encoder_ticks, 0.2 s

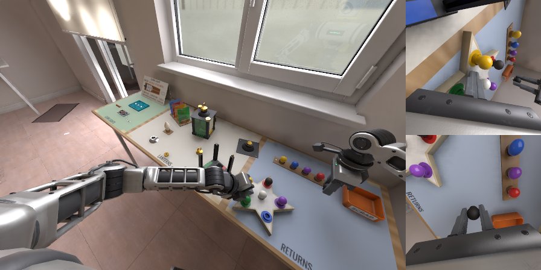R joints 49 58 -56 90 71 -94 -39, 428 -365 99, -11 -3 -99, 90 -43 -8, 26. L joints 43 19 -83 96 -145 39 -80, 390 -111 39, 28 -67 -69, 21 -66 72, 0. Torso joints 456. Base. Camera 119 18 555, 72 15 -68, 21 -98 0
2601,2712,1410,3073,2853,980,1610,26,2539,2266,1103,3136,404,2495,1139,0,456,0,0,2048

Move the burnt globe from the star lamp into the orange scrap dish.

2630,2705,1411,2938,2846,973,1488,1,2535,2255,1095,3110,404,2497,1135,0,455,0,0,2048
